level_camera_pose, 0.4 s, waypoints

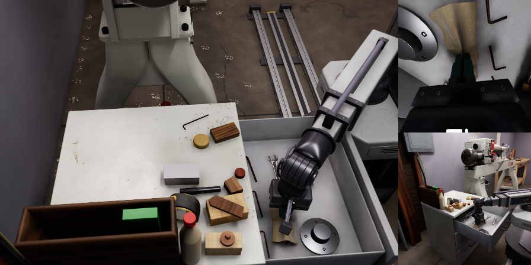R 225 880 459, 0 100 0, -100 0 10, 3. Base. Camera 1383, 0 77 63, 100 0 0
R556720365500600500400500510003 B500500500

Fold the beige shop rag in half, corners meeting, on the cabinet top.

R554720365500600500400500509000 B500499500
